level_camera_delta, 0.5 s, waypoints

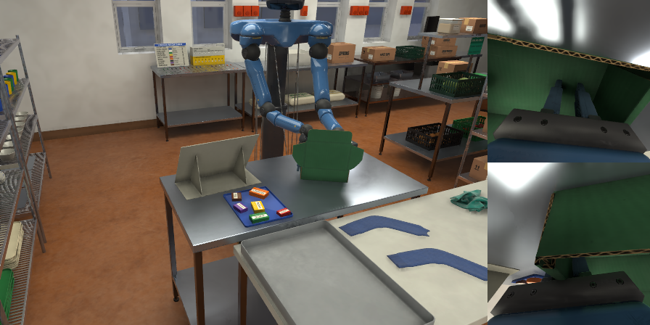R 335 903 1844, -15 87 -47, 99 10 -13, 18. L 523 912 1845, 0 100 -1, 99 -1 -12, 27. Base. Camera 927, 1 42 91, 100 -2 0

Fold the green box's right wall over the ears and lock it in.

R501501496500500496511 L501474501502500500501 B500500500
